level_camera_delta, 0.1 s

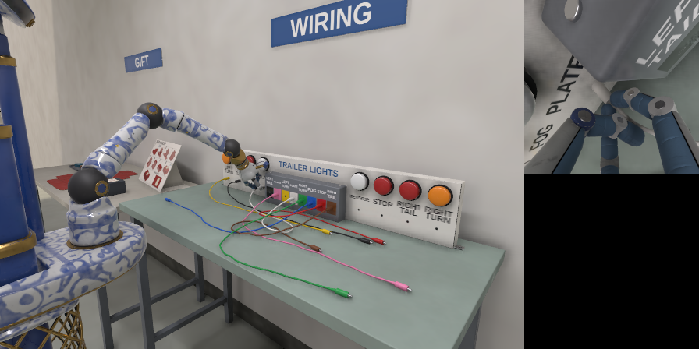R -17 371 1383, 43 77 47, -52 64 -57, 13, tips 0 26 111, 9 2 143, -8 1 144. Base. Camera 426, 0 22 98, 100 1 0

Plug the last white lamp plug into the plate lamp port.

R499499499500500500517t500500500i512507498m488507498 B500500500
